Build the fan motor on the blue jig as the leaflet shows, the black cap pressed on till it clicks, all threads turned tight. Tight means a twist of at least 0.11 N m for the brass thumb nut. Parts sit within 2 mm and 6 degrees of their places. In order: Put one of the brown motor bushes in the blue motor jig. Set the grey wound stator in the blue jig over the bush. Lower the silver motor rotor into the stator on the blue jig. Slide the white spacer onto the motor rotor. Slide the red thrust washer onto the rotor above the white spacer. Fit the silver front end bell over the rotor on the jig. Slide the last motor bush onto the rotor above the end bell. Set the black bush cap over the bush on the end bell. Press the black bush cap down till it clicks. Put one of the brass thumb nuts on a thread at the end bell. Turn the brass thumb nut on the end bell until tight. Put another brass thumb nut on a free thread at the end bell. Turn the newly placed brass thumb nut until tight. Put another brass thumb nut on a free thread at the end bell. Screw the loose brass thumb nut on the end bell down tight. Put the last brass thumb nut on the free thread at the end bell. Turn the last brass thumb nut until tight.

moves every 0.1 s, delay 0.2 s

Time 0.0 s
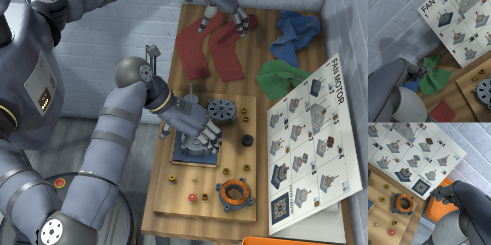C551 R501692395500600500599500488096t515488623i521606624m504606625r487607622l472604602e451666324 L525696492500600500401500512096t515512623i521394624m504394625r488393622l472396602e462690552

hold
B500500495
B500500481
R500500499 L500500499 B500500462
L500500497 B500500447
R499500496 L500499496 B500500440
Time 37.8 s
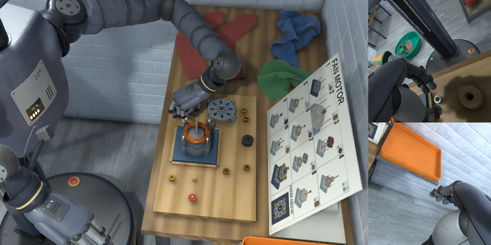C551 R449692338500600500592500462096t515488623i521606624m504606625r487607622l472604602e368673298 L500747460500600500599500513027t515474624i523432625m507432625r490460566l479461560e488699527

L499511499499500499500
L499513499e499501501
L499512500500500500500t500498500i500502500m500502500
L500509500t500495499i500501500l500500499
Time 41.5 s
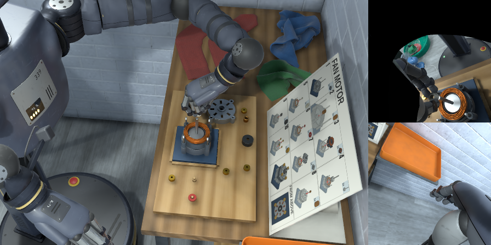C551 R449692338500600500592500462096t515488623i521606624m504606625r487607622l472604602e368673298 L508718437501600499599499513009t516463624i524440625m506439625r490457556l478458551e499683506

L500507500
L500507500
L500510500t499497499i500500501m500503498r500500501l500501501
L500514500t499496499m500504498l500501502
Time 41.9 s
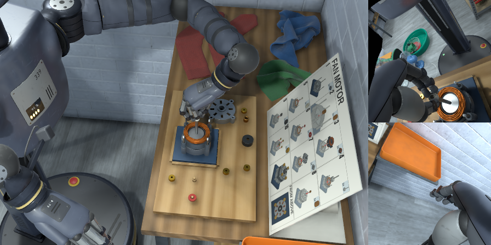C551 R449692338500600500592500462096t515488623i521606624m504606625r487607622l472604602e368673298 L508722437502600498599498513008t516463624i524440625m506439625r490457556l478458551e499685506

L500518500t499497499
L500522500t500498499i499502499m500503499r500501502
L500522500l501500501e499507501
L500519500t500497499i500501499e499505501
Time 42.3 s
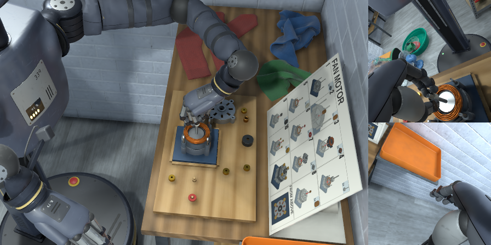C551 R449692338500600500592500462096t515488623i521606624m504606625r487607622l472604602e368673298 L508729437502600498599498513009t516463624i524440626m506439625r490457557l478459553e499688507

L500514500t500495499m500503499e499504501
L500511500t500494499i500501500m500504499r500500499
L500506500t500493498r500499498l500500499
L500503499
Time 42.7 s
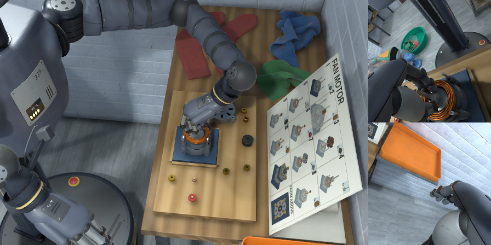C551 R449692338500600500592500462096t515488623i521606624m504606625r487607622l472604602e368673298 L508737437502600498599498513009t516464624i524440625m506440625r490458559l479459553e498690507

Lt499493498m500505498l500499498
Lt499492497i499503499m500506497r500499499
Lt499491497m500507497
hold
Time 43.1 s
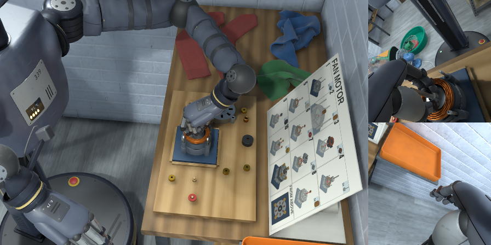C551 R449692338500600500592500462096t515488623i521606624m504606625r487607622l472604602e368673298 L508738437502600498599498513008t516463624i524440625m506439625r490457557l478459552e498691507

Lt500493498m500505498
Lt500498500i500501500m500502500
Lt500501500i500499500m500499500
Lt500502500i500497500m500498500
Lt500502500i500497500m500497500
Lm500498500
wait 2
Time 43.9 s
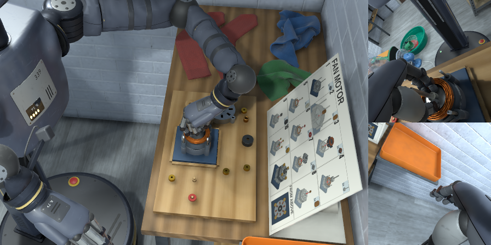C551 R449692338500600500592500462096t515488623i521606624m504606625r487607622l472604602e368673298 L508738437502600498599498513013t516465624i524437625m506437625r490457557l478458551e498691507

L500498500
L500489500m500498500
L500479500t500505500i500497500m500496500r500501502l500501501
L499473496t499510500i500493500m500493500r500502504l501502503
